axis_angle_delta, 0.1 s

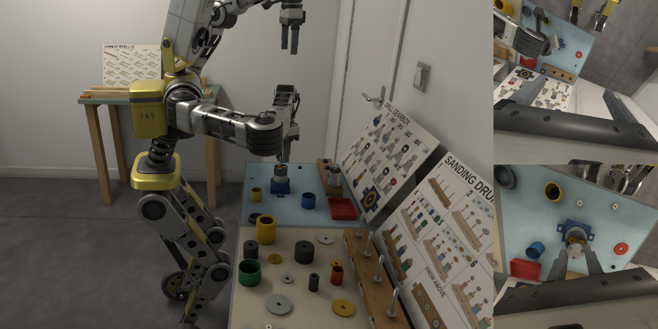R 362 -182 124, 0 0 -100, -33 95 0, 31. L 401 -47 452, 0 0 -100, 0 100 0, 110. Base. Camera 83 -1243 613, 13 89 -43, 99 -15 0

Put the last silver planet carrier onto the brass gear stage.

right position: -0.2 0.1 0.0; rotation: -0.09 0.73 -0.67 0.1; gripper: 0.0
left position: 0.0 0.0 0.0
base: 0.0 0.0 0.0
